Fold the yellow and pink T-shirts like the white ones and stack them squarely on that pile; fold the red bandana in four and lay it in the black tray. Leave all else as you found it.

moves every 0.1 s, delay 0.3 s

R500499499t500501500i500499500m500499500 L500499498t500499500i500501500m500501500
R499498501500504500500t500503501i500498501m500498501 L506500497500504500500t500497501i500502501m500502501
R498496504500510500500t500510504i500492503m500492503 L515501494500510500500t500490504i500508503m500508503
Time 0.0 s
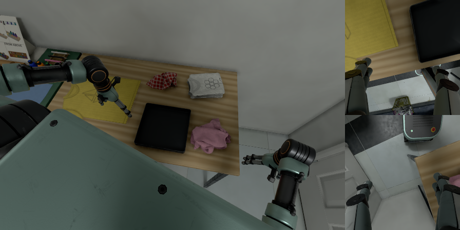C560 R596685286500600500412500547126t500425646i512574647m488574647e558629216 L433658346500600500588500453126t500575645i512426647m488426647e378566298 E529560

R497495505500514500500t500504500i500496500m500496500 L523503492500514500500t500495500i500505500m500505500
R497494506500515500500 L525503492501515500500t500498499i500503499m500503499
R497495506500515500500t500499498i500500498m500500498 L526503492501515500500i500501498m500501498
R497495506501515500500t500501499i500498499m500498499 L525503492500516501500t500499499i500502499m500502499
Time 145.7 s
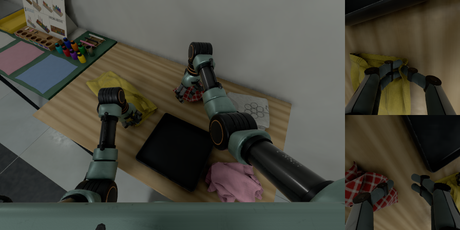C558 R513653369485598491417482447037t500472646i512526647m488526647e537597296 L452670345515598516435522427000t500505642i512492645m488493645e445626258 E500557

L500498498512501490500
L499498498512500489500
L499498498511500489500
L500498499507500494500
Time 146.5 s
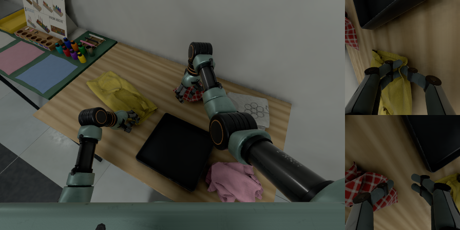C557 R513653369485598491417482447037t500472646i512526647m488526647e537597296 L452669345538582543445557439000t500505641i512492645m488493645e430630241 E500557

hold
L501499499
L504499500500501499500 B500500503
L508499501 B500500507
L511499502500502500500 B501500511
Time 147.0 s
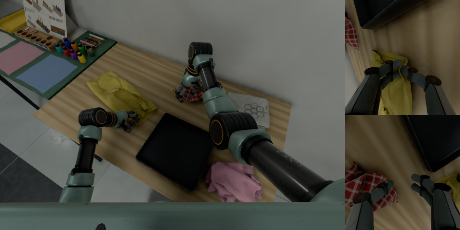C558 R513653369485598491417482447037t500472646i512526647m488526647e537597296 L452669345538582543445557439000t500505641i512492645m488493645e429630240 E500557

L513499503500503501500 B501500515
L516499504500504500500 B501501518
L518499504500504500500 B500501520
L519498504500504500500 B500500521
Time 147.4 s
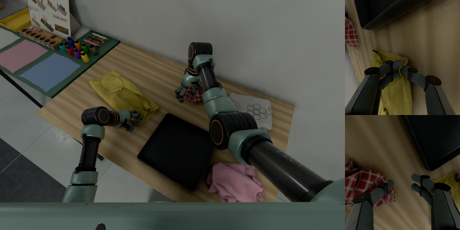C557 R513653369485598491417482447037t500472646i512526647m488526647e537597296 L455669346540582542444557441000t500505641i512492645m488493645e432630242 E500557

L521498504500504500500 B501500522
L521498503500504500500 B501500522
L520500503500504500500 B501501521
L519500503500504500500 B500501521
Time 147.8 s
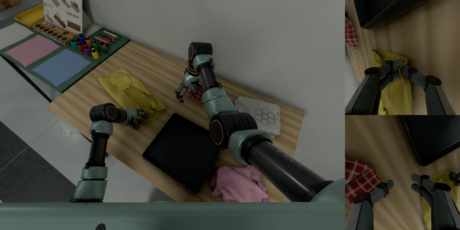C558 R513653369485598491417482447037t500472646i512526647m488526647e538597296 L463669348542582539440557444000t500505641i512492645m488493645e439630245 E500557

L518499502501504500500 B501501520
L515498501501504500500 B500500517
L513498501500503500500 B501500513
L509499500 B500500509
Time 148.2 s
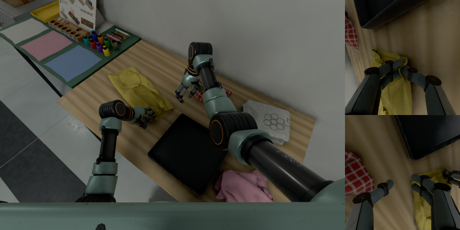C558 R513653369485598491417482447037t500472646i512526647m488526647e538597296 L471669349544582536437557447000t500505641i512492645m488493645e446629248 E500557

L506499500500501500500 B500500506
hold
hold
hold
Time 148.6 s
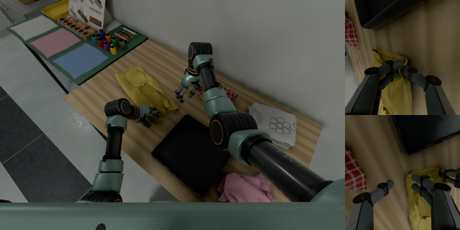C558 R513653369485598491417482447037t500472646i512526647m488526647e537597296 L476669350545582535435557450000t500505641i512492645m488493645e450628250 E500557

hold
L500499499503503496500
L499499499505505492500
L498500498506506490500
L499499499507507489500
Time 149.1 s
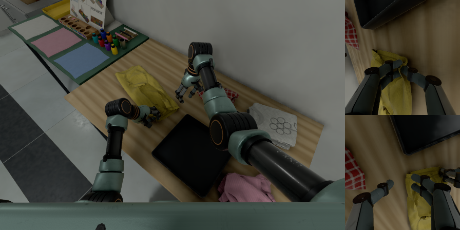C558 R513653369485598491417482447037t500472646i512526647m488526647e537597296 L476669350546582535435557450000t500505641i512492645m488493645e450628250 E500557

L499500499507507489500
L499499499506506491500
L500499498504503494500
hold
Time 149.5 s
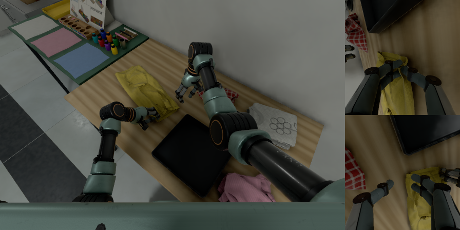C558 R513653369485598491417482447037t500472646i512526647m488526647e537597296 L476669350558572537439569461000t500505641i512492645m488493645e443629249 E500557

L501499499
hold
hold
hold
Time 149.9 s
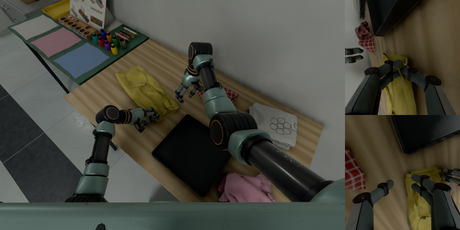C558 R513653369485598491417482447037t500472646i512526647m488526647e537597296 L476668350567564538444577468000t500505641i512492645m488493645e438629248 E500557

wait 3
L502499499500501500500 B500500501
L506499500500502500500 B500500505
L510499500500502500500 B500500510
L514499501500503500500 B500501514
L517499501500503500500 B501501517
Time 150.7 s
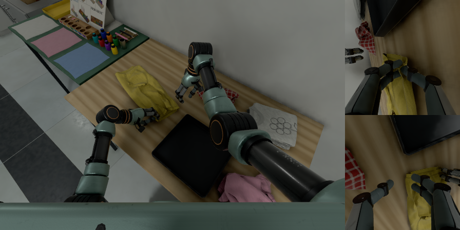C558 R513653369485598491417482447037t500472646i512526647m488526647e537597296 L477668350567564537444577469000t500505641i512492645m488493645e438629248 E500557

L518498501500504500500 B501501519
L519499500500504500500 B501501520
L518499500501504500500 B500501519
L516499499501503500500 B500501517
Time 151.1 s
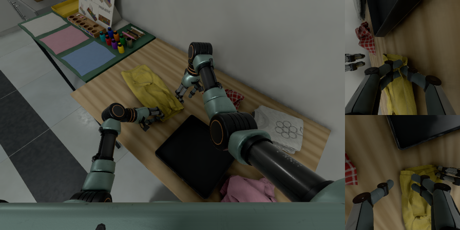C557 R513653369485598491417482447037t500472646i512526647m488526647e537597296 L482668351568564535443577470000t500505641i512492645m488493645e442629251 E500557

L512498500500502500500 B500500513
L508499499 B501500508
L504499500500501500500
hold
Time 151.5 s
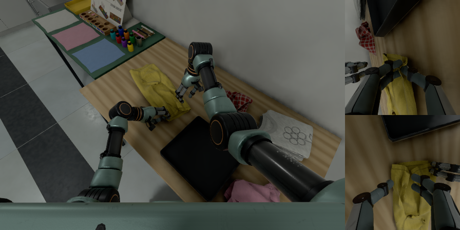C558 R513653369485598491417482447037t500472646i512526647m488526647e537597296 L490668351570564531441577474000t500505641i512492645m488493645e448628253 E500557

hold
hold
hold
hold
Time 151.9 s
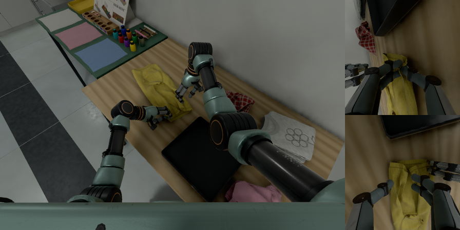C558 R513653369485598491417482447037t500472646i512526647m488526647e537597296 L491668351570564530441577475000t500505641i512492645m488493645e449627253 E500557

R501500499
R502506498501500499500
R504512497502501497500
R504515496502501496500
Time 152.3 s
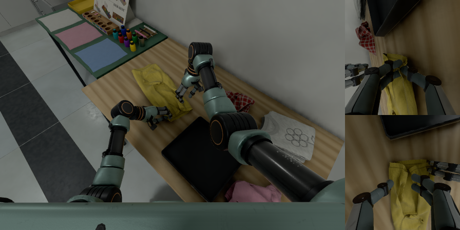C558 R513653369485598491417482447037t500472646i512526647m488526647e537597296 L491668351571564530441577475000t500505641i512492645m488493645e449627254 E500557

R504515496502501496500
R505516496502501496500
R505515497502501497500
R503508498
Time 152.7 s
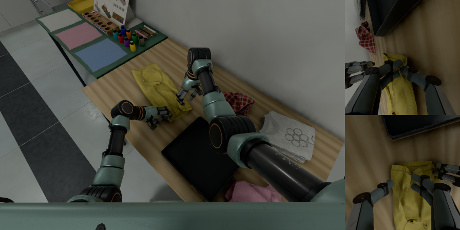C558 R514657369488599493416486447037t500472646i512526647m488526647e537599294 L491668351570564530441577475000t500505641i512492645m488493645e449627254 E500557

hold
hold
hold
R502505498501500499500
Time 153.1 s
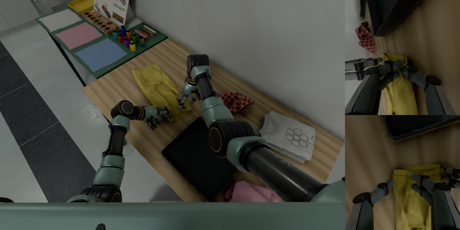C558 R516663368492600495415491448037t500472646i512526647m488526647e536601292 L491668351570564530441577475000t500505641i512492645m488493645e449627254 E500557

R504510497501500498500
R503512497
R502508498
R501507498
R500506499
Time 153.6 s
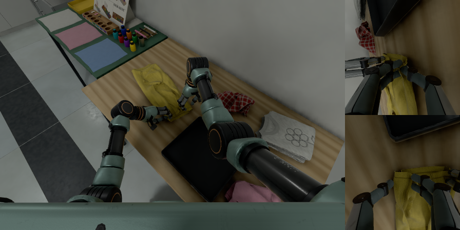C558 R517666368494600496415493448037t500472646i512526647m488526647e536602292 L491668351571564530441577475000t500505641i512492645m488493645e449627254 E500557

R500504499
R500502499
R500501499
hold
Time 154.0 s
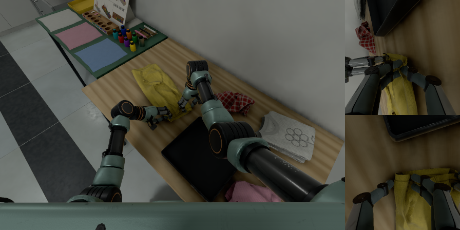C558 R517669367494600496415493448037t500472646i512526647m488526647e537602292 L491668351570564530441577475000t500505641i512492645m488493645e449627254 E500557

hold
Rt500501500i500498500m500499500
R501500499t500506499i500495499m500495499
Rt500514496i500489497m500489497
R500500498t500523491i500482494m500482494
Rt500520492i500483495m500483495
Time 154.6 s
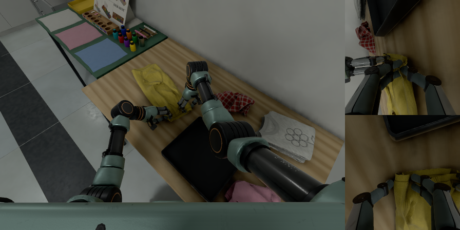C557 R517670368494600496415493448037t500473646i512526647m488526647e537602292 L491668351571564530441577475000t500505641i512492645m488493645e449627254 E500557

Rt500509497i500491498m500491498
Rt500499502i500498501m500498501
Rt500498503i500500501m500500501
Rt500494504i500504502m500504502
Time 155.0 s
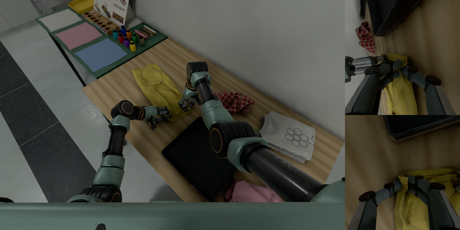C558 R517671367494600496415493448001t500493639i512510643m488511642e537602292 L491668351571564530441577475000t500505641i512492645m488493645e449627254 E500557

Rt500490504i500508502m500508502
Rt500489504i500509503m500508503
Rm500506502
Rt500496501
Rt500500501i500499500m500499500
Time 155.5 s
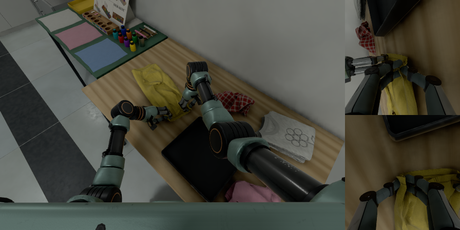C558 R517671367494600496415493448012t500485644i512514645m488515645e537602292 L491668351571564530441577475000t500505641i512492645m488493645e449627254 E500557

Rt500501500
Rt500502499i500498499
Rt500509497i500493498m500494498
Rt500515494i500488496m500489496
Rt500517492i500486495m500486495
R501499499t500518491i500485494m500485494
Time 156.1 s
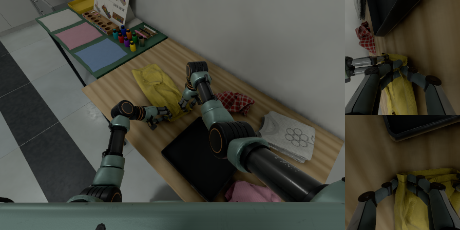C557 R517670367494600496415493448019t500482646i512518647m488517646e537602292 L491668351571564530441577475000t500505641i512492645m488493645e449627254 E500557

Rt500513494m500488496
Rt500515492i500487494m500487494
Rt500516492i500486494m500486494
Rt500517491i500485494
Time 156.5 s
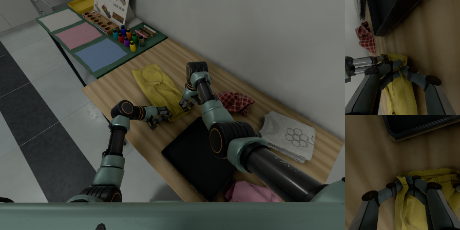C558 R517671367494600496415493448000t500494641i512508644m488509644e537602292 L491668351571564530441577475000t500505641i512492645m488493645e449627254 E500557

Rm500485494
hold
Rt500518490i500484493m500484493
hold
Ri500484492m500484492
hold
Ri500483492
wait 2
R501493498498506504500 L500494498498498497500
R503488497495512508500m500483492 L500490497496497494500
R505486496494514509500 L501489496495496493500
R505486496494513509500 L501489495494496492500
R504486495493513509500t500519489 L501488495494497492500
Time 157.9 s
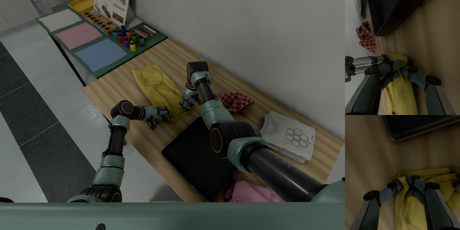C558 R517670367492600495413490451000t500494642i512507645m488508645e538602292 L491667351571563530443577473000t500505641i512492645m488493645e448627253 E500557

R505486495493513509500 L501488495495497492500
R504486495493513509500 L501488495495497492500
R505487495493512509500 L502489495494497493500
R505487495492512509500 L502488494494497493500
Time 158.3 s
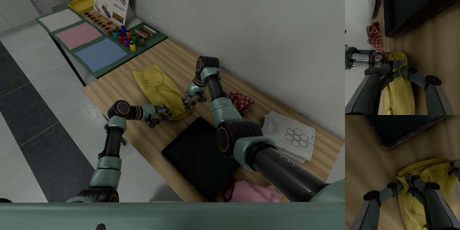C558 R518665366479597490408477468000t500494642i512507645m488508645e543603293 L491664350576559529452580465000t500505641i512492645m488493645e446628252 E500557

R505487494492512509500 L503489493494497492500
R505487493492511509500 L503489493494497492500
R505488492492510509500 L503488493494497492500
R505488492492510509500 L504488493494497493500t500483490
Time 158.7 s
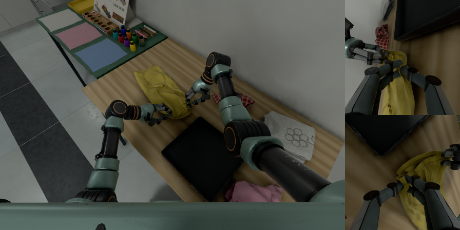C558 R520660364465592485408463488000t500495642i512507645m488508645e548603294 L492659348580552528462582456000t500505641i512492645m488493645e445628251 E500557

R505488492492510509500 L504489492494498493500
R505488492492510509500 L505489492494498492500
R505488492492509508500 L504490492493498492500
R505489491491508508500 L504489492493498492500
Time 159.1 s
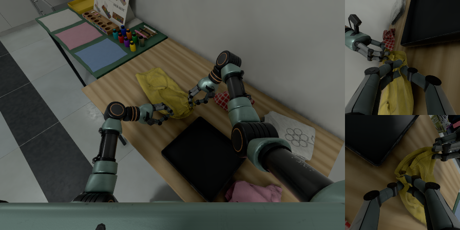C558 R522654362449584481414450510000t500495642i512507645m488508645e554605293 L494654345585545528474581447000t500505641i512492645m488493645e444629249 E500557

R505489491491508508500 L504489492494498493500
R505490491491508508500 L504490491494499493500
R505490491492507508500 L505490491494499493500
R505490491492506509500 L505490491494499493500
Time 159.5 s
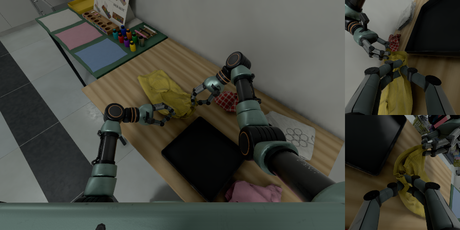C558 R523649359437575479423443527000t500495642i512507645m488508645e559607291 L496649342589538526485577438000t500504641i512492645m488493645e444629247 E500557

R506490490491506509500 L505490491494499492500
R506491490491506508500 L505491490493499492500
R506491490491505507500 L505491490493499493500
R505491490491505508500 L505491490493499493500
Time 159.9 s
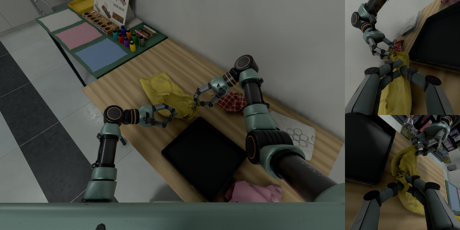C557 R525645355427564478433439542000t500495642i512507645m488508645e564609289 L498645339592531525494573432000t500504641i512492645m488493645e445629244 E500557

R506491490492504508500 L505491490494499493500
R506492490492504508500 L505491489494499493500
R506492489491503507500 L505491489494500493500
R506492488491503507500 L506491489493500492500
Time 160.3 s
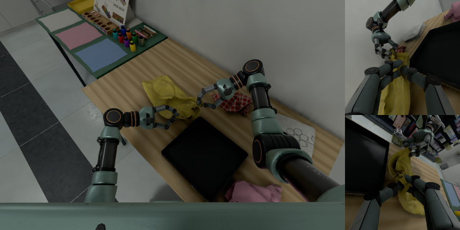C557 R527642352419554476443438554000t500495642i512507645m488508645e569610286 L500642336594525524501566425000t500504641i512492645m488493645e446630241 E500557

R505492490492502507500 L505493490494500493500
R504495493 L503495493496500496500
R501498496498500502500 L501497497
hold
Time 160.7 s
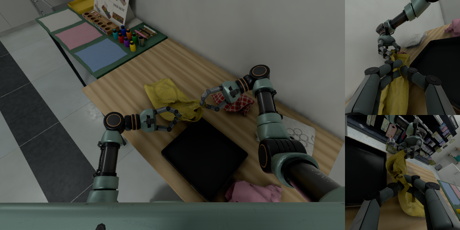C557 R530638348412540474453441566000t500495642i512507645m488508645e573612283 L502638331596516523509558419000t500504641i512492645m488493645e447630238 E500557

R499499499
hold
hold
R499499499
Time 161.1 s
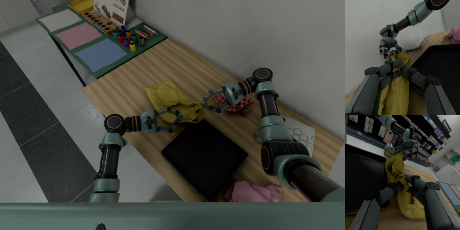C557 R531637346410535473457442569000t500495642i512507645m488508645e574612282 L503637330597514522511554417000t500504641i512492645m488493645e448630237 E500557

R498499499
hold
hold
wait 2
R500498502495502501500 L496499499497497498500
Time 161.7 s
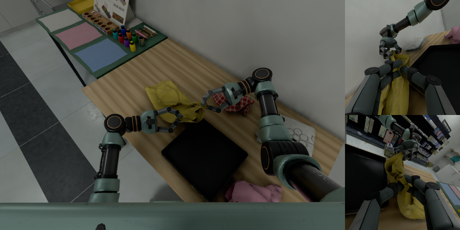C557 R531637346410535473457442569000t500495642i512507645m488508645e574612282 L503637330597514522511554417000t500504641i512492645m488493645e448630237 E500557

R500498505491503502500 L493499500493495496500
R501498506489504502500 L491499500492493495500
R500499506488504502500 L491498501492493495500
R501499506488504502500 L491498500492493494500m500516492
R500498506489504502500 L492499500493494495500
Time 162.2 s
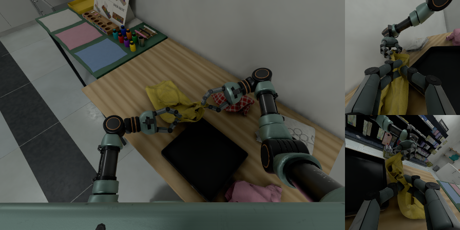C557 R531637347409532473459446573000t500495642i512507645m488508645e574611284 L502637330596512525516550415000t500504641i512492645m488493645e447630236 E500557

L495499500496496497500
R500499500498501500500 L498499499
R500499499
hold
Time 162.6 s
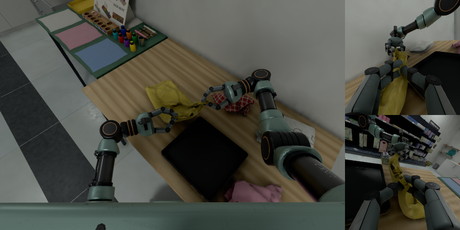C557 R531636350407526473464457583000t500495642i512507645m488508645e574607288 L499637331594509532527539412000t500504641i512492645m488493645e445630231 E500557

hold
hold
B501500500
B507504500
B519510500
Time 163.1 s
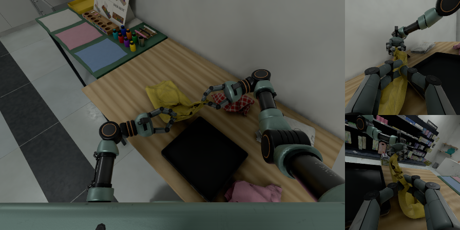C557 R531636351407524474466460585000t500495642i512507645m488508645e574607289 L498637331594508534529537412000t500504641i512492645m488493645e444630231 E500557

B532518500
L496501504499500499500 B543524501
B550527501
B553529501
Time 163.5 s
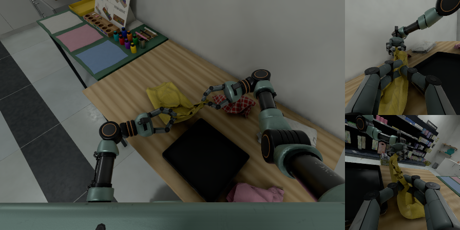C557 R531636352407524474466459585000t500495642i512507645m488508645e573607290 L497636332594508534529538412000t500504641i512492645m488493645e444630232 E500557

B552528500
B547526500
B538521500
B526514501
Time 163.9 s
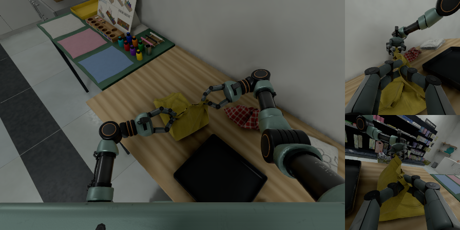C558 R531637351407524474466460585000t500495642i512507645m488508645e576607286 L498637331594508534529536412000t500504641i512492645m488493645e446630228 E500557

B513507501
hold
hold
hold
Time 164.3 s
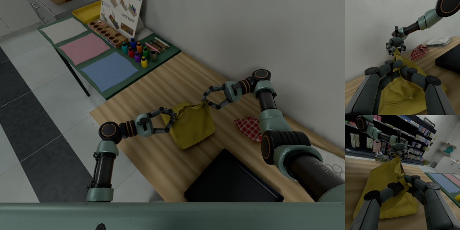C558 R532637350407525473465460585000t500495642i512507645m488508645e576607286 L498637330594507534529536412000t500504641i512492645m488493645e446630228 E500557

hold
hold
hold
hold
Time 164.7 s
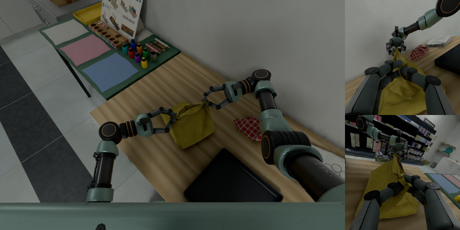C557 R531636351407524474466460585000t500495642i512507645m488508645e573607289 L498636331594508534529537412000t500504641i512492645m488493645e444630232 E500557

hold
hold
hold
hold
